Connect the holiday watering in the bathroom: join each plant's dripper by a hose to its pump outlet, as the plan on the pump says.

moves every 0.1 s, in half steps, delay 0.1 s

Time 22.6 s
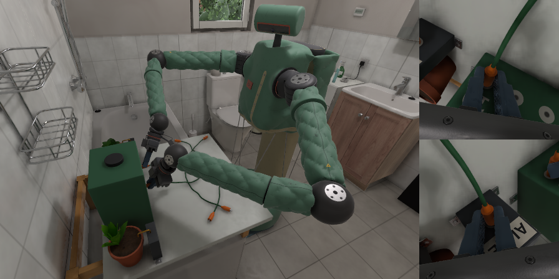C535 R430662426472575440535450421014e425579577 L442663398442581507538534414014e589611343

R501498503500500500520 L501498503500500500520
hold
hold
hold
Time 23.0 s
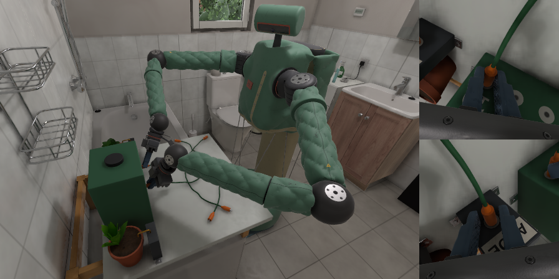C535 R430663426472575440535450421034e425579577 L442663398442581507538534414014e589611343

hold
hold
hold
hold
hold
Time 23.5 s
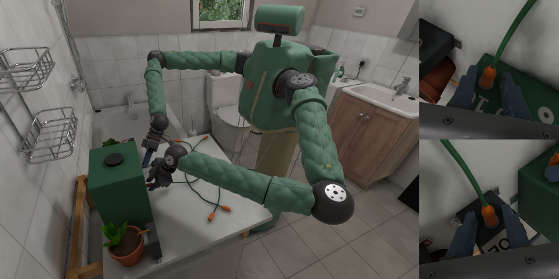C535 R430663426472575440535450421034e425579577 L442663398442581507538534414034e589611343

hold
R502494505 L504492502
R502488510 L507486499
R505476519 L517472490
R507460529500502500500 L529458478500498500500
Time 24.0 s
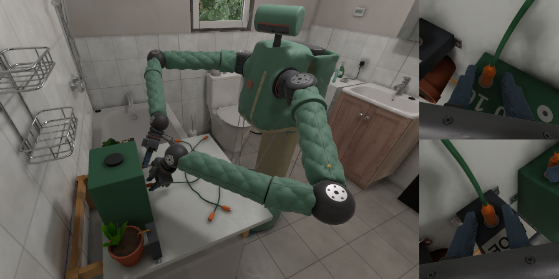C535 R430662426472575440535450421034e425579577 L442662397442581507538534414034e590610342

R513458539502512501500e501478513 L541454466498490499500
R522468545505526502500e500486504 L549466458496478498500
R531482553508544501500e502496481 L560480452495462496500
R541492562513562501500 L571492448493446495500
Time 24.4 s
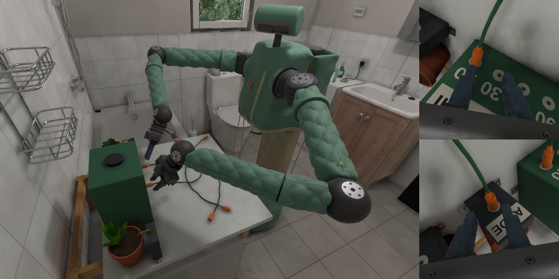C535 R433655434464576446525452416034e426574581 L452654390442582500547533418034e601605340

R550496570514576502500 L577494449492434494500
R559500579515582500500 L584498449492428492500
R560498581517584497500e507508431 L586498455493428490500
R561498584516584494500 L586498459494428489500e501498498
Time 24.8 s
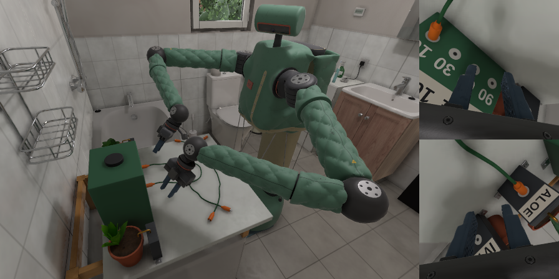C535 R442654447446579473486459410034e426574574 L465654380451583475576528441034e606604340

R567496582517586492500e509510434 L584498467496428489500
R567494580515584491500e511468435 L579492474496430489500e487494501
R574500581514584489500e518426434 L582500482499428488500
R573494578512584488500e523396442 L581492485499428488500
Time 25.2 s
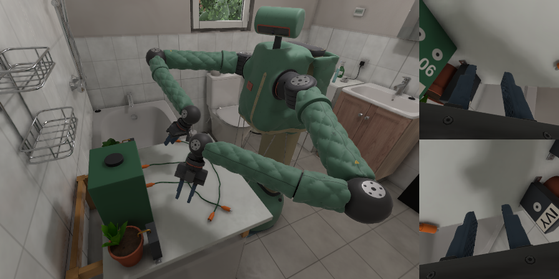C535 R455655463446583514435470430034e428573562 L482654372475585454597520485034e608604340

R578498580509586484500e514444473 L582500493501426487500
R578496576505586483500e505474502 L577498499503426488500
R575498573504582482500e499486522 L569496507505430489500e486506502
R571496566503578484500e493500536 L564496513505434489500e488484497
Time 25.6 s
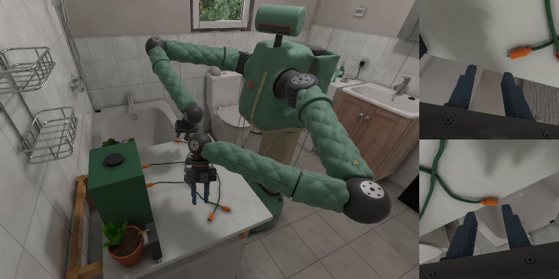C535 R470654478472585544405481476034e430558557 L498654369506586450593514534034e607604340

R572496560498576484500e487524555 L563496515507436490500e491458496
R576498560497576483500e482538575 L562498519507434490500e496450494
R575500557495578482500e481552592 L559498524508434492500e502454495
R566508549496570485500e483566593 L548506530507442494500e502466496
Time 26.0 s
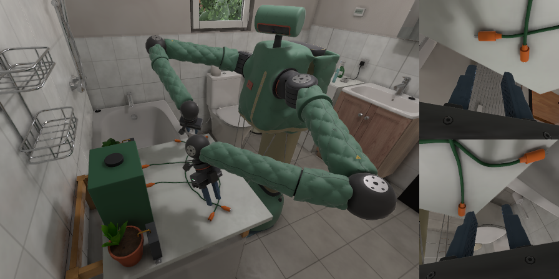C535 R484653490507587549405491529034e428559569 L511654372533587462568506573034e607597339

R551516538496554489500 L535514531506454496500e498488499
R533522523496534494500 L518522528505470498500e488502501
R517524512497518497500 L505524524503486499500
R507520505 L500520515
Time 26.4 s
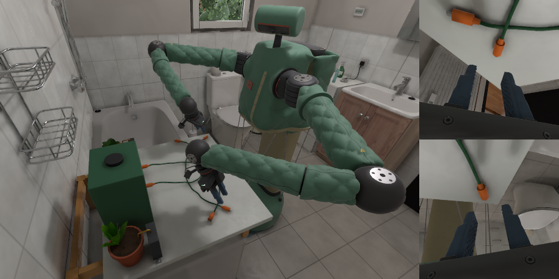C535 R495656498531587539423499563034e426569584 L519657377545587479540501592034e608593338

R501510503 L498508510500498500500
R501502503 L499500506
hold
hold
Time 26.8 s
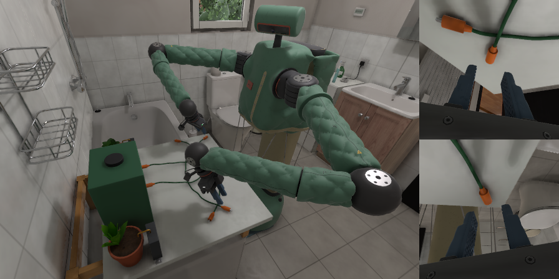C535 R495659499533587538425500566034e426571586 L518660379546587481538500593034e607594339

hold
R506502507500498500500 L504502500
R512510512500496500500 L512510497
R522528519500494500500 L522524494500498500500
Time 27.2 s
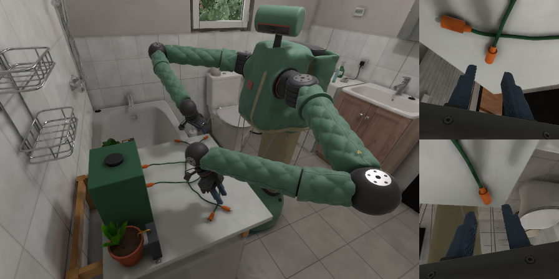C535 R495660499533587538424500565034e426571586 L518660379546587481538500593034e607594339

R528542521500492500500 L525538493
R521550516 L519548495
R511550509500496500500 L509548500
R503536503 L501534503
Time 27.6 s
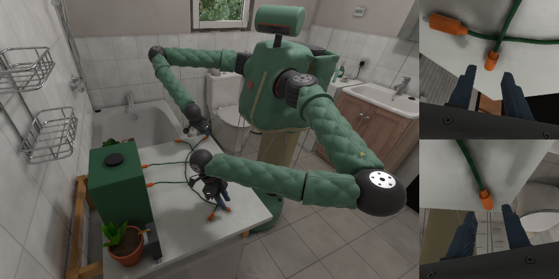C535 R500667502531587539422500562034e425576584 L523668378546587481537500593034e611596339

R501520503 L500518504
R501506503 L501504503
R501500503
hold
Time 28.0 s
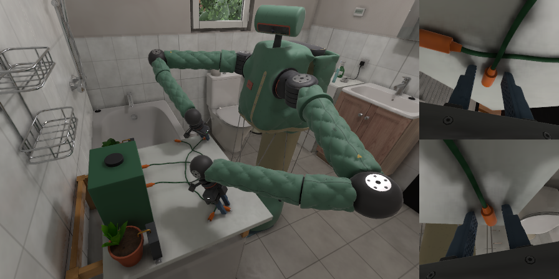C535 R500673502531587540421500561034e425580583 L523673378546587481537500593034e610597339

hold
hold
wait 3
L499496502
hold
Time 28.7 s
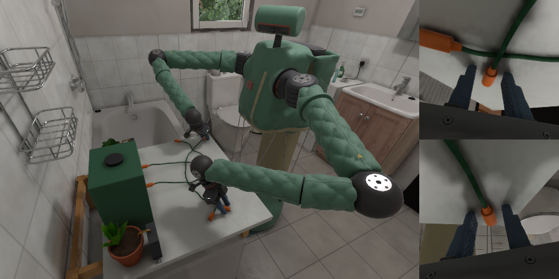C535 R500673502531587540421500561034e425580583 L523673378546587481537500593034e610597339

hold
hold
R501498503500500500466 L501496503500500500466
hold
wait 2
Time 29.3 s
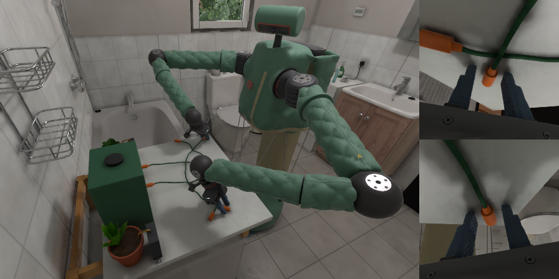C535 R500673502531587540421500561033e425580583 L522673378546587481537500593026e610597339

hold
hold
R501490503 L501490503
R501478503 L501478503
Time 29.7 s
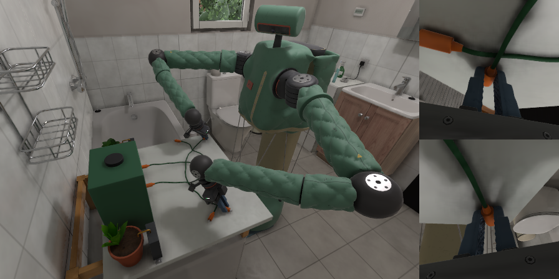C535 R500673502531587540421500561014e425580583 L522673378546587481537500593014e610597339

R499452502 L501452503
R499424502500498500500 L500422504500502500500
R491414496500488500500e502450501 L491412505500510500500
R477434492500474500500e504456482 L481432505500522500500e472476499
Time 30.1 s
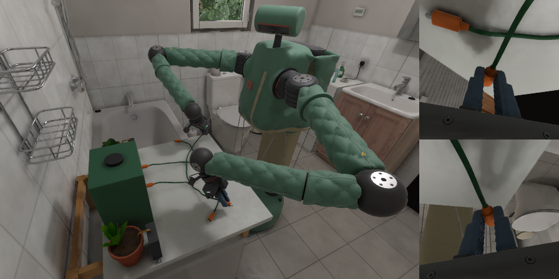C535 R500662502530587540420500560014e425575585 L522662378546587481538500592014e611595339

R457464483500456500500e504472462 L464464506501538498500e451470498
R437486474500438500500e504484447 L448484510499554497500e435464498
R425498467500426500500e504490441 L436496511498566499500e429468503
R421500465500422500500e506488442 L433498514499570502500e437478503
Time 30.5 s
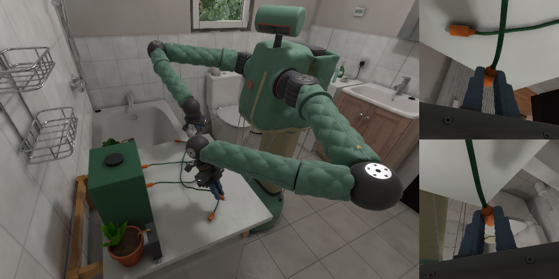C535 R490656498515587548405500530014e426567579 L514656379539586468564500577014e604589338

R420500463499418502500e506488448 L433498514499572502500
R420498463499418502500e506484457 L432496516500572500500
R421498461499420502500e506482466 L431496518500572500500
R419500460499420502500e506484476 L429498517499572502500
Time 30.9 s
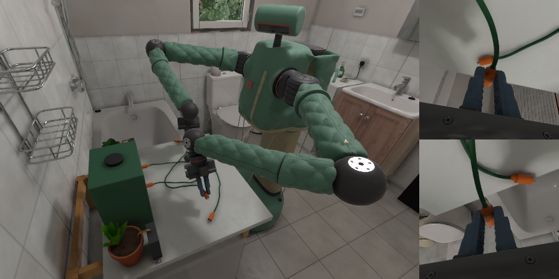C535 R473656490488587549403501474014e427564570 L500656381519586453593499536014e594585339

R418500457499418502500e506482487 L428498519499570502500
R420498454497418501500e504482495 L428498519500572500500
R422498454497418501500e503484503 L429498521500572500500
R424498455499418502500e501484513 L429496521499572502500e490510502
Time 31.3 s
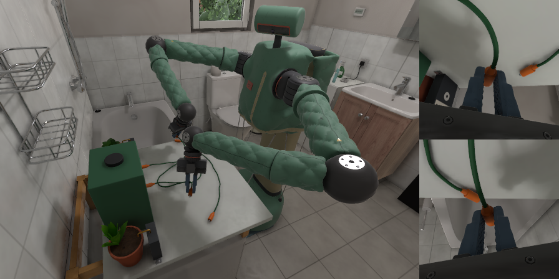C535 R455656479461587531438500422014e429557568 L483656385491586450598499481014e588583340

R424500453500416500500e500490520 L430498524499572502500
R427500452498420499500e499490532 L433500523499570502500
R425498452498418499500e499492537 L430498524499572502500
R429500453497418501500e497500540 L431500527500572500500
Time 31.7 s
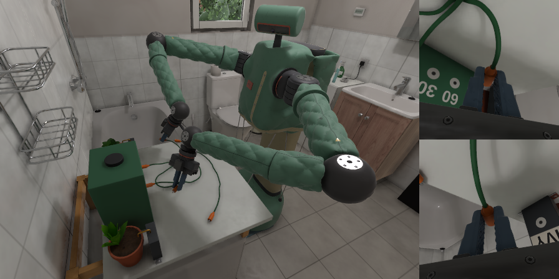C535 R441657471451587509483501401014e429554572 L470657389470586459580500440014e588584340

R434504456497426501500e495510535 L435502524500566500500
R441510461498436499500e495512531 L442508518501556503500
R451520467498452499500 L451518511501542503500
R463526479498472499500 L466524503500524500500
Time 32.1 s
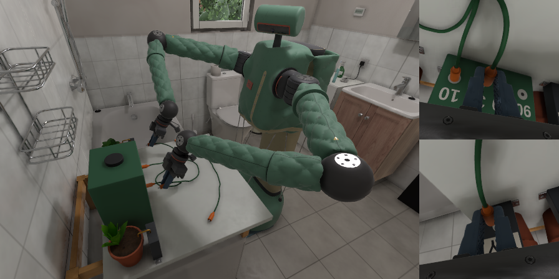C535 R428659462453587485532501405014e428554580 L457658393455586476547500412014e586583340

R477524488 L478522501500510500500
R489516495500496500500 L489516500
R498506499 L497506501
hold
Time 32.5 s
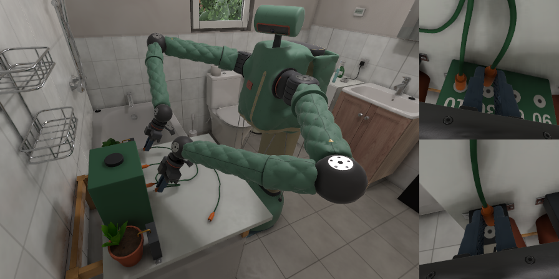C535 R423663459454587480540500409014e428557581 L453663392453586479541500409014e584585340

hold
hold
hold
R494496504 L495496496
R484494506 L491494490
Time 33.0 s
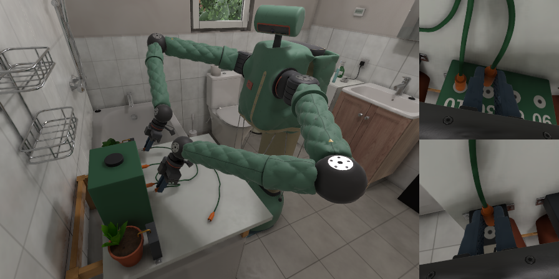C535 R423663459454587480540500408014e428557581 L453663392453586479541500409014e584585341

R480494506 L490494487
R482494505 L490494487500502500500
R484496502 L489496491
R486496498 L487496494
